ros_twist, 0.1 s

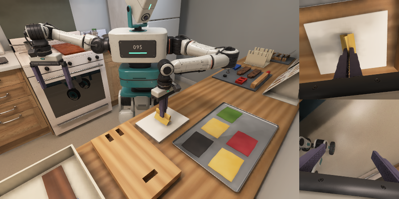R 317 -409 197, 0 0 -100, 0 -100 0, 128. L 373 137 61, 0 0 -100, 69 -72 0, 4. Base. Camera 1004 86 565, -84 -2 -55, -2 100 -1

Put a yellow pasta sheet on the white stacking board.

right_twist: {linear: {x: 0.000, y: 0.000, z: 0.000}, angular: {x: 0.00, y: 0.00, z: 0.00}}
right_gripper: {position: 0.128}
left_twist: {linear: {x: 0.001, y: 0.000, z: -0.070}, angular: {x: 0.00, y: 0.00, z: 0.00}}
left_gripper: {position: 0.006}
cmd_vel: {linear: {x: 0.000, y: 0.000}, angular: {z: 0.00}}
